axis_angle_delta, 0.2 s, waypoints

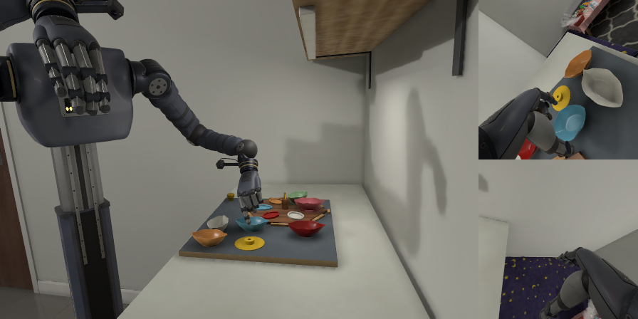R 578 -95 1257, 0 -1 -100, 100 0 0, 96, tips 15 -12 123, 21 106 124, 4 106 125, -13 107 122, -28 104 102. L 369 389 893, 17 12 -98, -60 80 -1, 57, tips 15 2 124, 15 -96 125, 6 -43 74, -10 -41 66, -21 -40 59. Base. Camera 1072 -217 1250, -76 62 -19, 64 77 -6

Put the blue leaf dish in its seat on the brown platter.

right position: 0.0 -0.1 0.0; rotation: 0.75 0.66 -0.11 0.2; thumb: 0.0 0.0 0.0
left position: 0.0 0.0 0.0; rotation: 0.62 -0.31 -0.72 0.5; gripper: 5.7; thumb: 0.0 0.0 0.0; index: 0.0 0.0 0.0; middle: 0.0 0.0 0.0; ring: 0.0 0.0 0.0; little: 0.0 0.0 0.0
base: 0.0 0.0 0.0
